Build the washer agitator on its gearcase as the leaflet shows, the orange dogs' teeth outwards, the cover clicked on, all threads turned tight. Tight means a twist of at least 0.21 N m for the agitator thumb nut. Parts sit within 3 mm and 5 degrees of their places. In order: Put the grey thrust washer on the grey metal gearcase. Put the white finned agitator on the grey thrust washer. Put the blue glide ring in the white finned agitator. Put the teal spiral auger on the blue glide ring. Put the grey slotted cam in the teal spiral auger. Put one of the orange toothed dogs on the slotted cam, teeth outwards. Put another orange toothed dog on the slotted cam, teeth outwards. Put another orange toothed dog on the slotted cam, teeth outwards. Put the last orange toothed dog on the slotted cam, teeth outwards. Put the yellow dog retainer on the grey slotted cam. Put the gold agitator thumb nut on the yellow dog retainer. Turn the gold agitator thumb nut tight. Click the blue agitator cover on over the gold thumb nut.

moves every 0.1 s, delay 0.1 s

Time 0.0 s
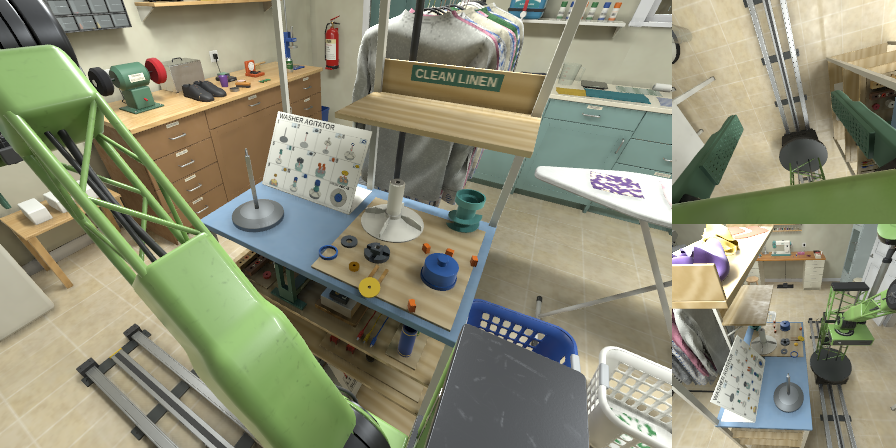C538 R301605416500600500551500586104e394513353 E441538

hold
R506502497
R515504493
R527506488501501501500
R536509484
R542511481501501502500
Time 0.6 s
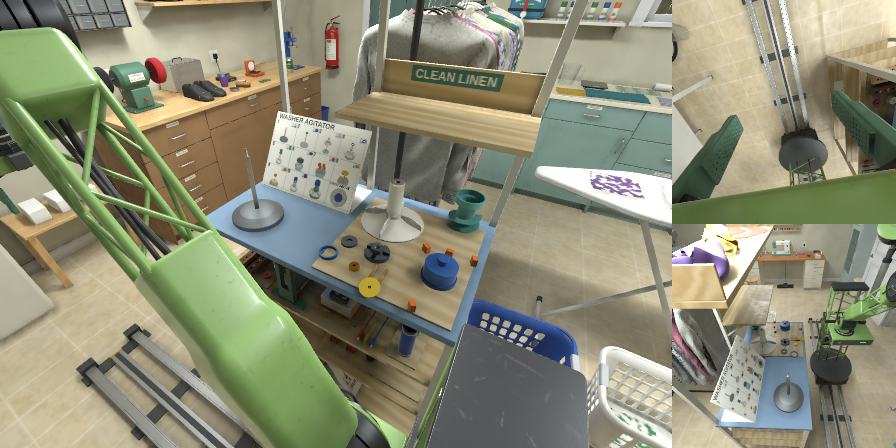C538 R310607412499600501552500585104e399508351 E441538

R543512482503503505500
R544512482504504506500
R544512482504504505500
R543513482504504505500
R543512482503504505500
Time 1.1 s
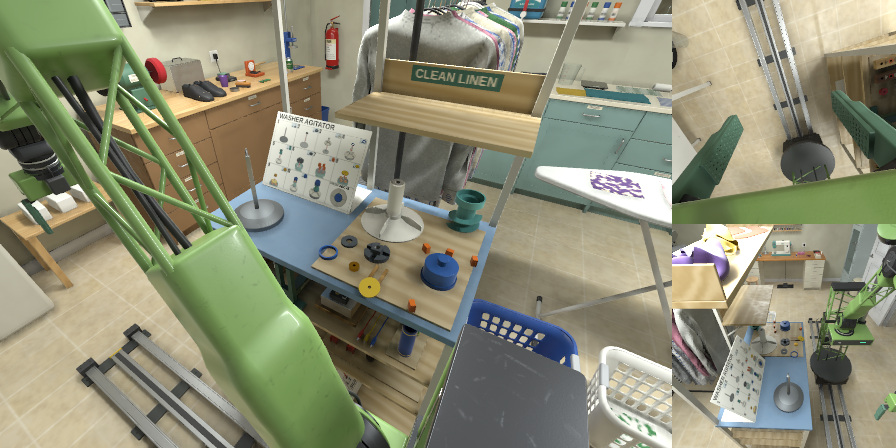C538 R334614402490599508557499582104e418492341 E441538

R544512483503504505500
R543513483504504505500
R544512482504504505500
R544513482502503504500
R539511485501502502500
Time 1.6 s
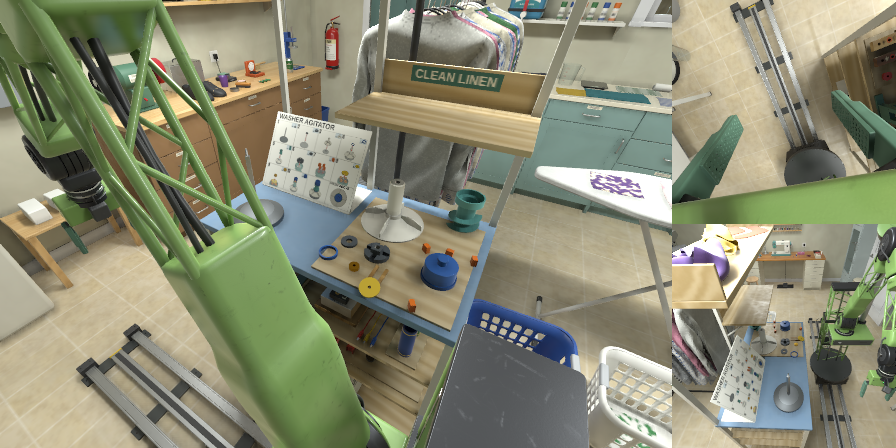C538 R361622392480597516563500577104e437480330 E441538

R531509488
R521506492
R510502496
R503501499
hold
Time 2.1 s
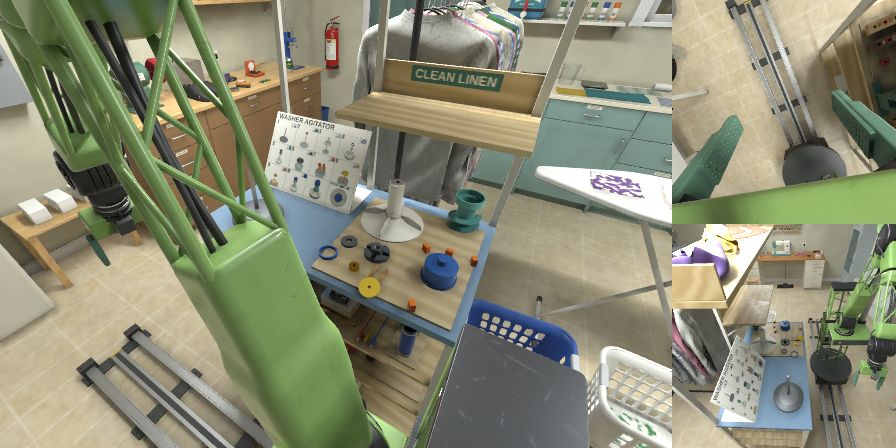C538 R371625388480597517564500577104e442477328 E441538

hold
hold
B500500499
B497500493
B491500483
B485500471
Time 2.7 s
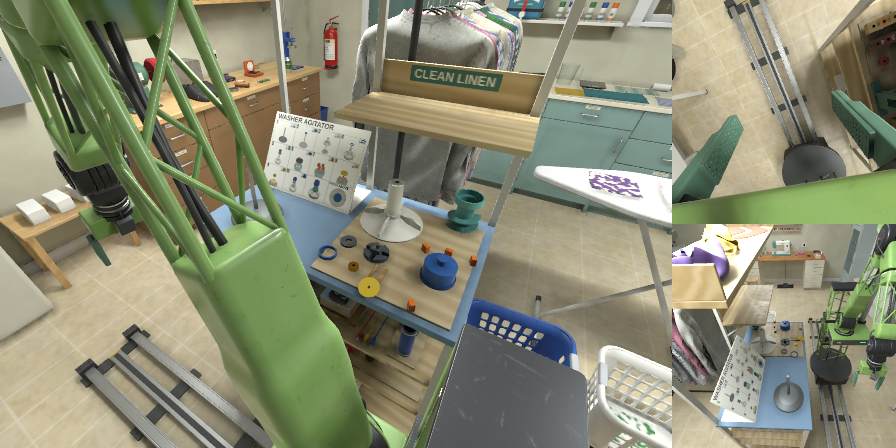C538 R371625388480597516564500577104e442477328 E441538

B480500460
B475499450
B470498441
B466496434
B463494429
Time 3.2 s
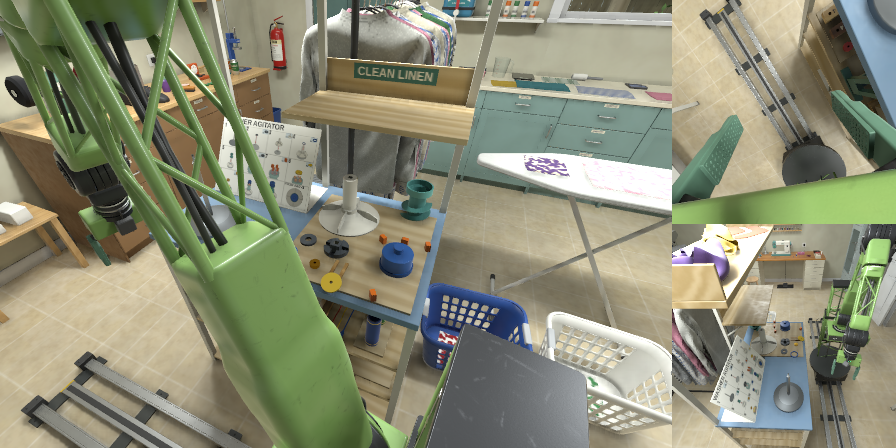C538 R371625388480597516564500577104e442477328 E441538

B462492426
B462489424
B462487424
B464486426
B467484430
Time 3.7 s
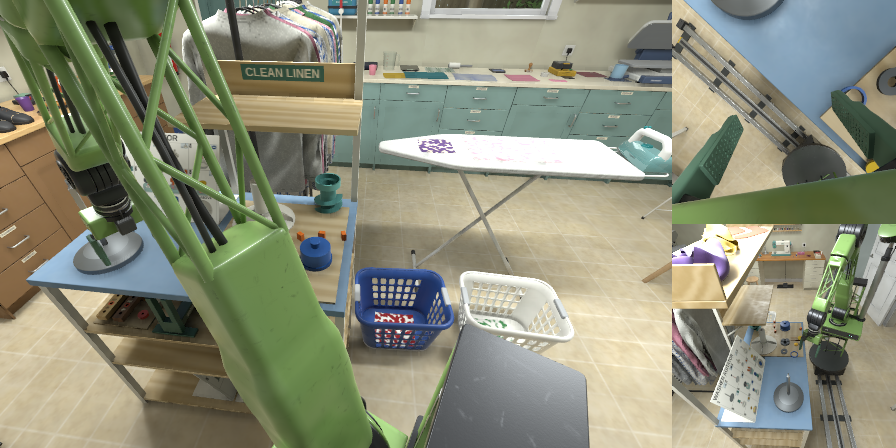C538 R371625388480597516564501577104e442477328 E441538

B471484435
R500500500 B475485442
B480486451
B485488460
B489491471
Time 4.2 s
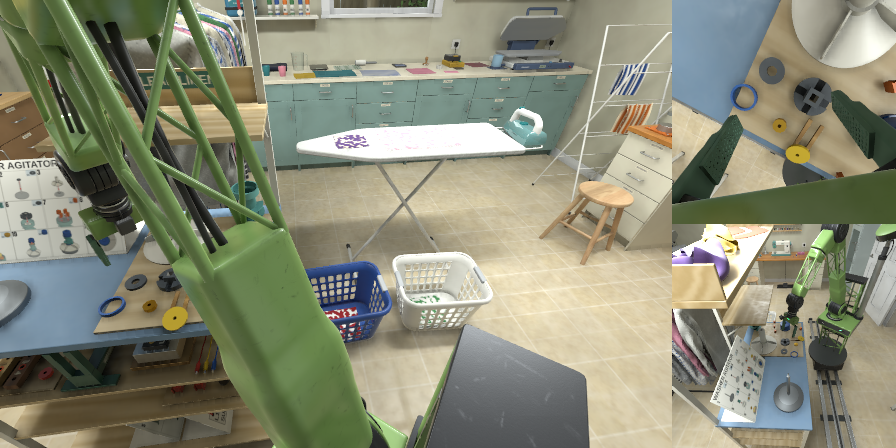C538 R371625388480597516564501577104e444477329 E441538

B493495483
B498498493
hold
hold
hold
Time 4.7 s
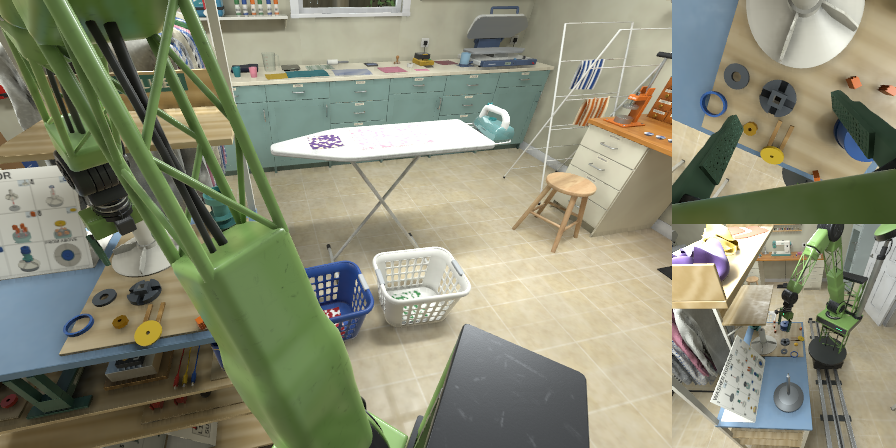C538 R371625388480597516564500577104e442477328 E441538

hold
hold
hold
E510499
E535496
E568492
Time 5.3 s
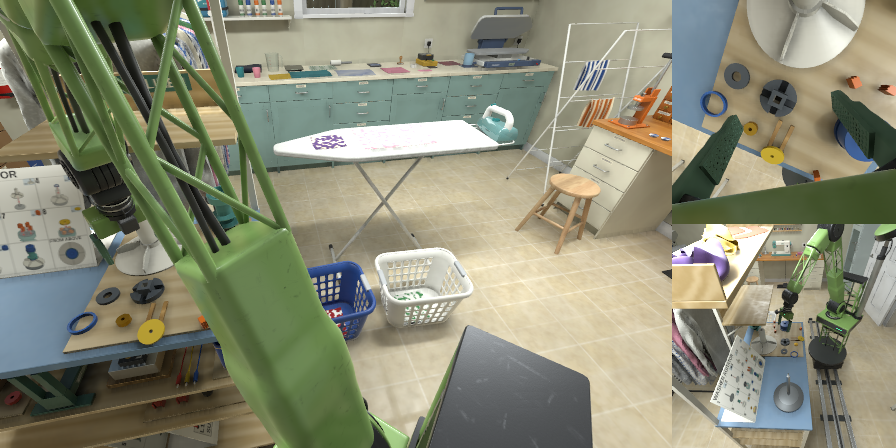C538 R378625393481597517568500574104e447477330 E443537

E598489
E616487
E617487
E599489
E566493
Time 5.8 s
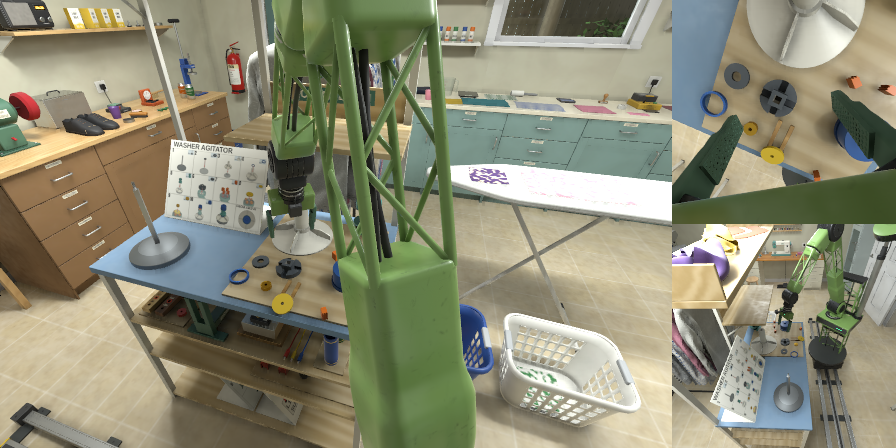C534 R475626428492597524595500531104e504479340 E473534

hold
hold
hold
hold
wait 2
R494506503500499500500
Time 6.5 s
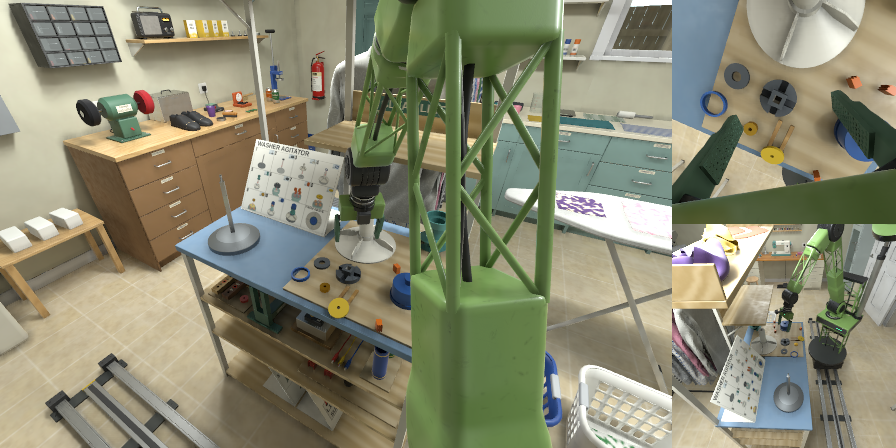C533 R509627429496597526599500514104e523479336 E483533

R487514506502498500490
R480520511508497501500
R476522514514496503482
R473524516517496503500
R472525517519496504485
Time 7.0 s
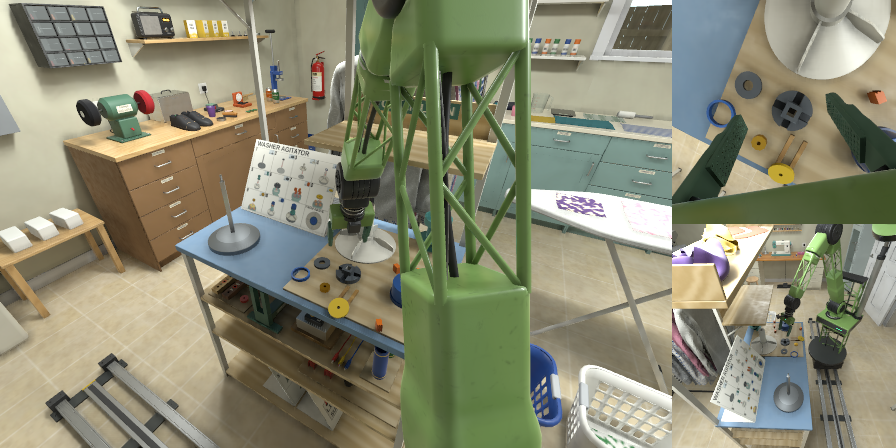C533 R501634433493593536598500518087e518482343 E483533

R470523517521496504500
R470523517521496505495
R474521515515496504500
R479518511508497502500
R486513506503498501500
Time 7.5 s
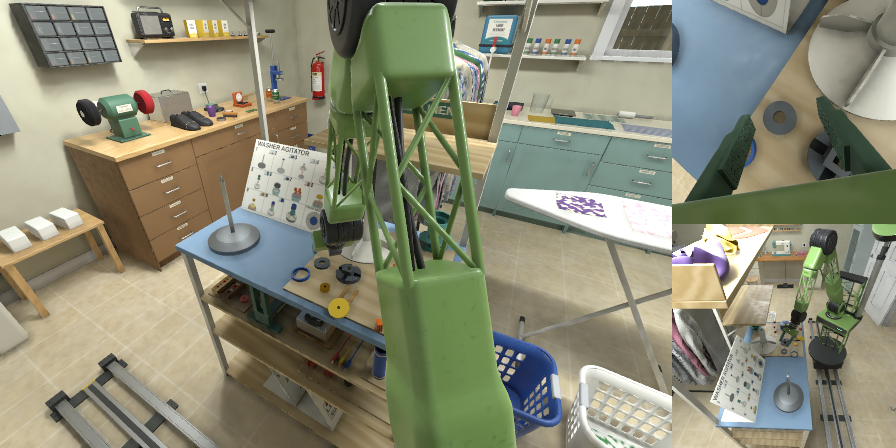C533 R486647442483575564597500526071e508493360 E483533

R494507503
R499502501
hold
hold
hold
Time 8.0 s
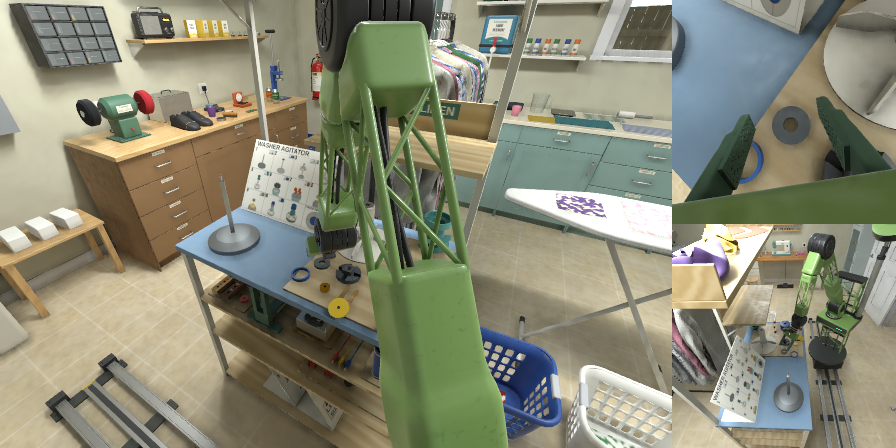C533 R482651444482574565596500527071e505496364 E483533

R500507502
R500515504501500500495
R500519504
R500518501500500500491
R500516500
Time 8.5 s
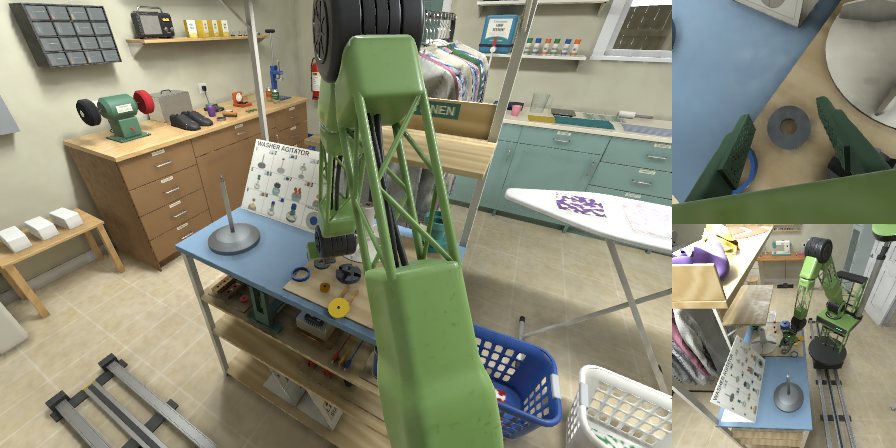C533 R482657445482573566596500527071e504500370 E483533

R500514500
R500508500
hold
hold
R500500500500500500460
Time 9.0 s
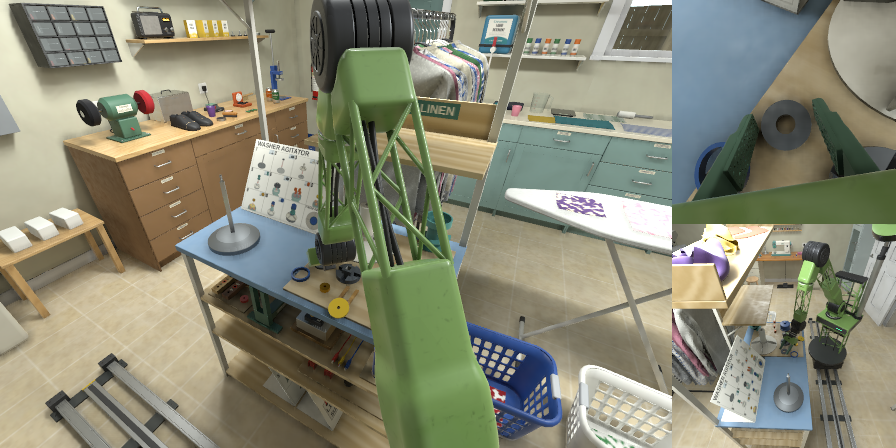C533 R482662445482573566596500527062e502504375 E483533

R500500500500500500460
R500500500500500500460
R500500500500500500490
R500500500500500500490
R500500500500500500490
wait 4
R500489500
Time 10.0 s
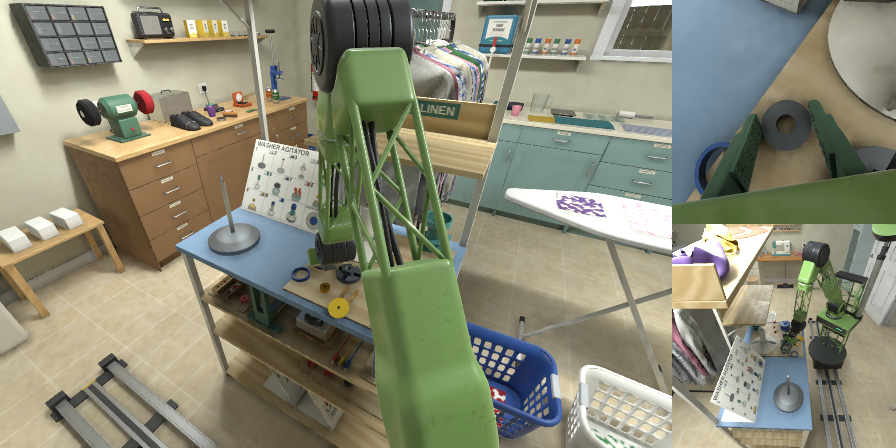C533 R482662445482573566596500527053e502504375 E483533

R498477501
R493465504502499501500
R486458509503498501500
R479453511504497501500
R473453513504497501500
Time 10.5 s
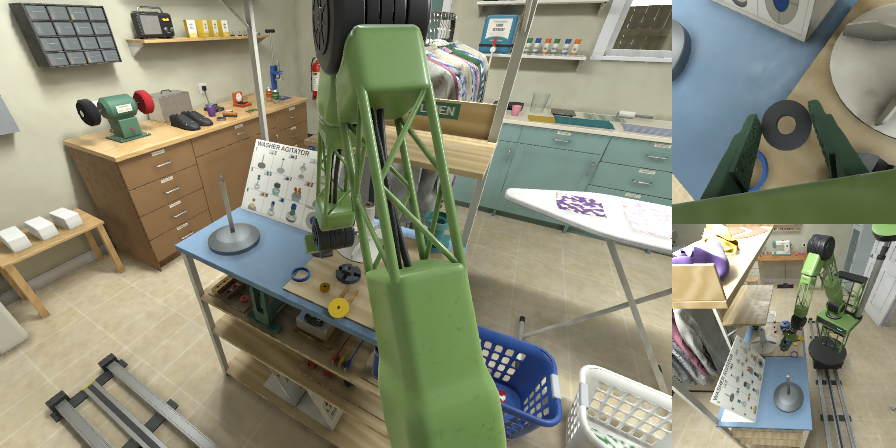C533 R479648448480571567596500529053e504496363 E483533

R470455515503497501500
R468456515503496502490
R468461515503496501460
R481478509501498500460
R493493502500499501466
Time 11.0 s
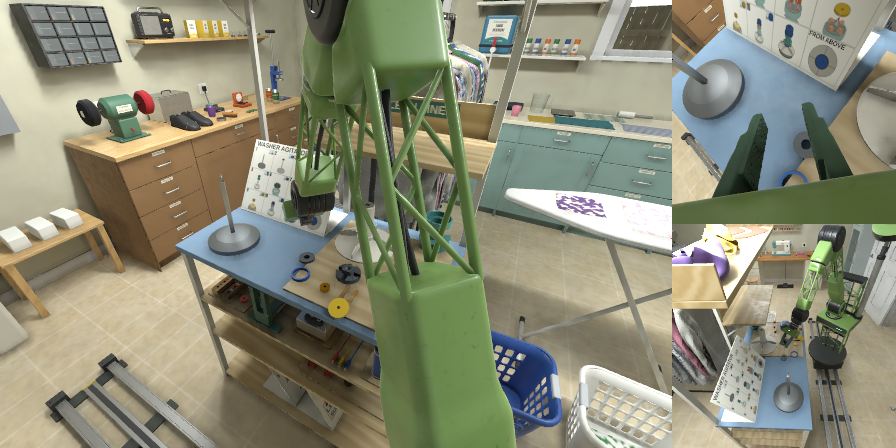C533 R462623456474567570594500535028e502487348 E483533

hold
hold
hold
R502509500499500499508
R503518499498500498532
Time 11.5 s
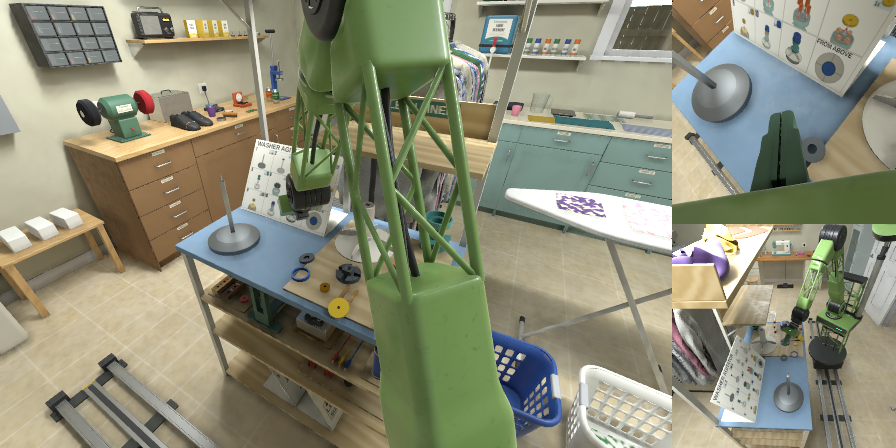C533 R461622456473567569593500536000e502487348 E483533

R504524499496501495500
R505526497494501492500
R505528497493501491540
R505523498494501492500
R504517497495501493500
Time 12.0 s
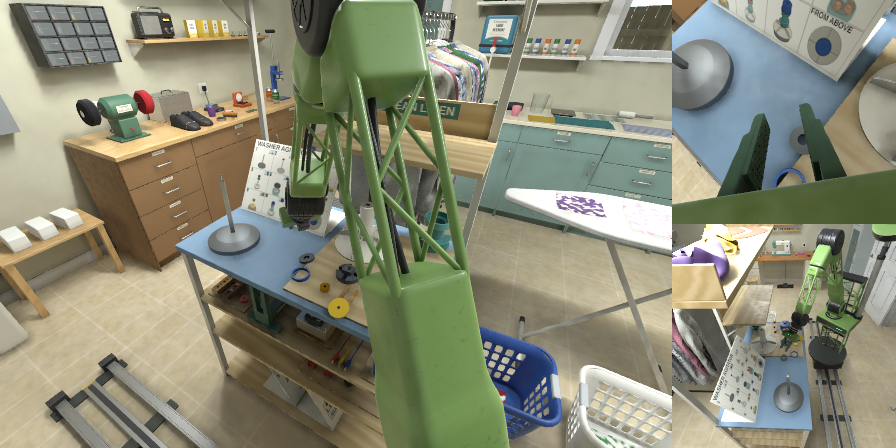C533 R463635455482575564594493535039e499491355 E483533

R503515497496501494500
R502514498496501494500
R503515499495501494500
R503515498495501495506
R503518498496501496500
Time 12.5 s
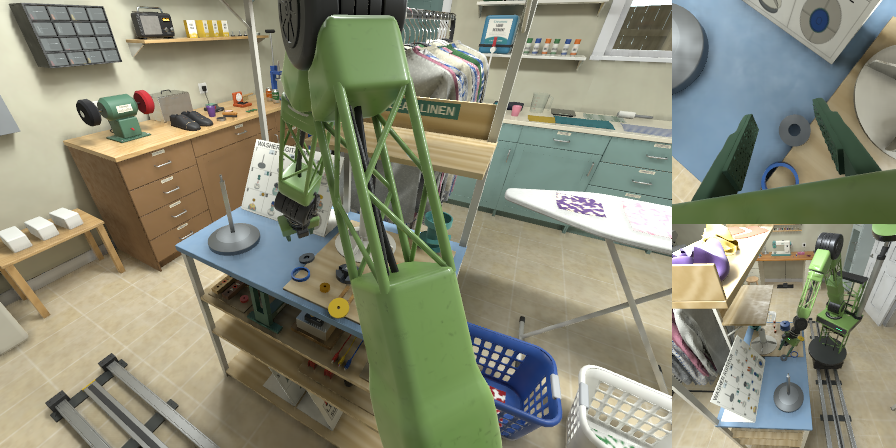C533 R465644454492582557593485534063e495495359 E483533

R503521498498500496505
R503518499
R502510500499500499500
hold
R500501500
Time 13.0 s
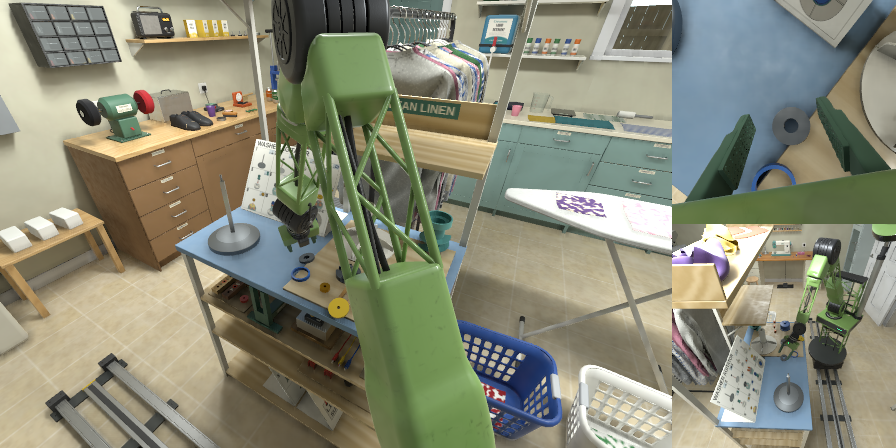C533 R466652453497585553592482534070e492500365 E483533

hold
hold
hold
R501503500501500502500
R502507501502500503500
R503509501502500504496
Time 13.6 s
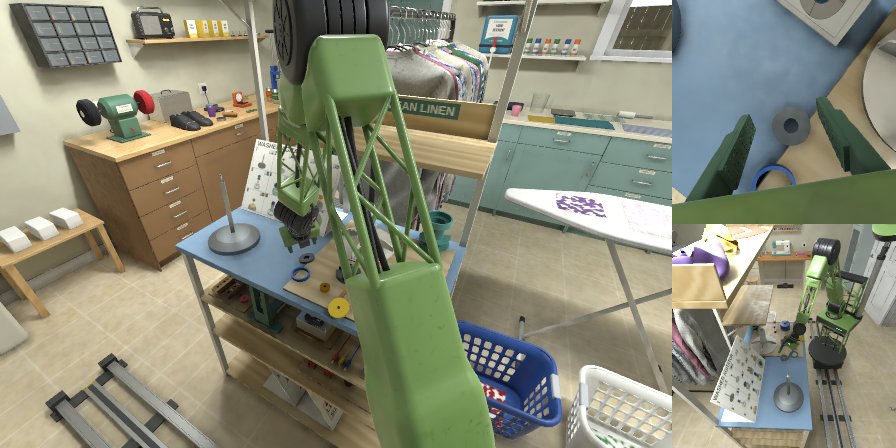C533 R467653453496584554592483534070e492500365 E483533

R502512500502500503500
R503517499501500501492
R503519498
R503516498
R502510499
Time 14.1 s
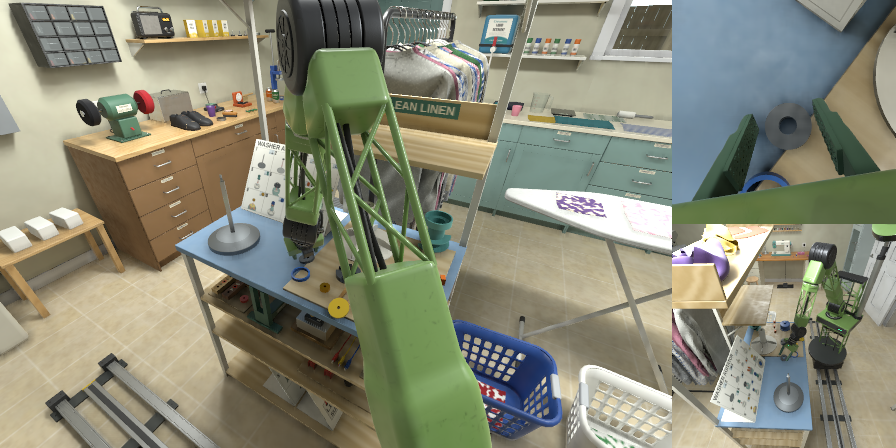C533 R468662453493583556593485534062e491504371 E483533

hold
hold
R500500500500500500460
R500501500500500500460
R500500500500500500460
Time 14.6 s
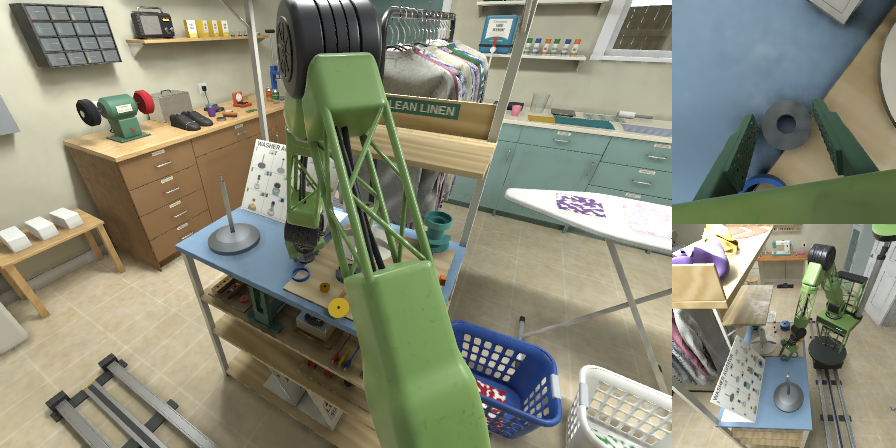C533 R469664453493583556593485534057e491506373 E483533

R500499500500500500460
R500500500500500500490
R500500500500500500490
R500500500500500500490
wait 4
R500489500
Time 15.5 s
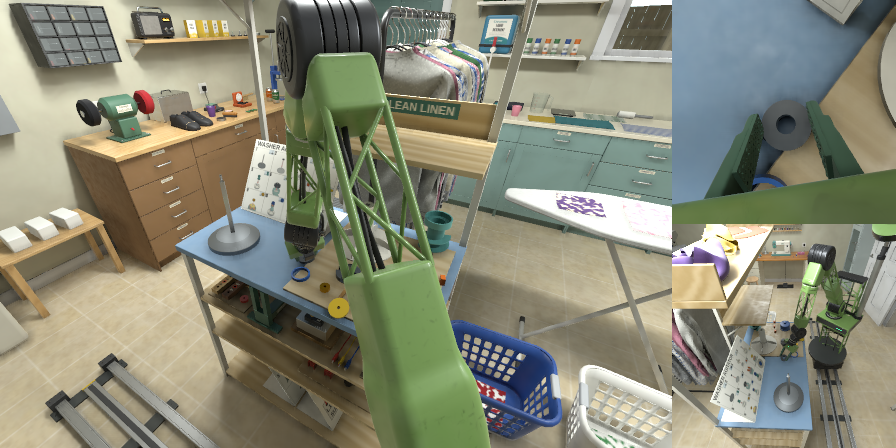C533 R469663453493583556593485534048e491506373 E483533

R498477501
R492465502501499502500
R483459506503498504500
R477454508504497505500
R472453510504496506500
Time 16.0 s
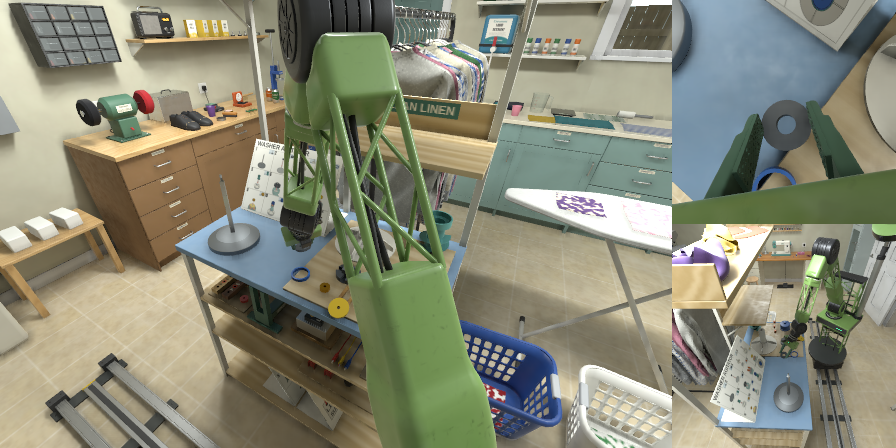C533 R465649454490581557593487535048e494498364 E483533

R470454512504496507500
R468454512504496506500
R466456513503496505500
R464457513502495505500
R463459514501495505500
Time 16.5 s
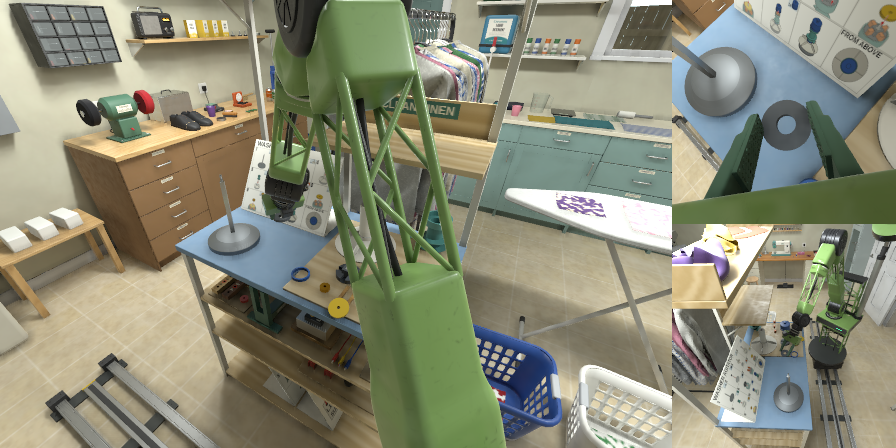C533 R448624460477575562591494541048e495490351 E483533

R462459514500495505500
R460461516501496503500
R458463517501496502500
R457467517500497501500
R457471518500497501500
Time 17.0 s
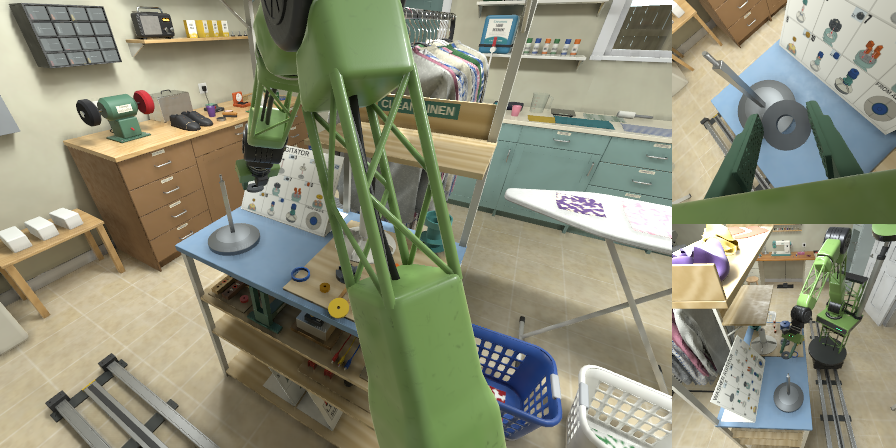C533 R427603469467573560587500549048e492489348 E483533

R454479520501497501500
R454488520
R461501517500498500500
R473509513500498499500
R486509507
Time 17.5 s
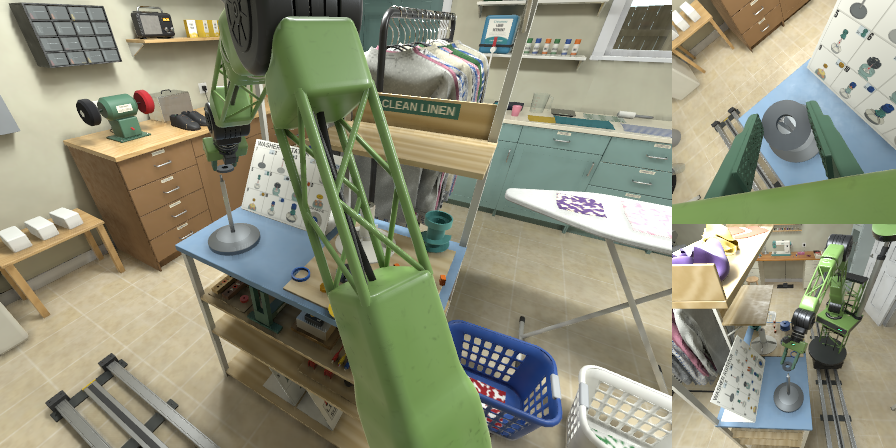C533 R404594479464573558585501552048e481496354 E483533

R495504502
R500500500
hold
hold
hold
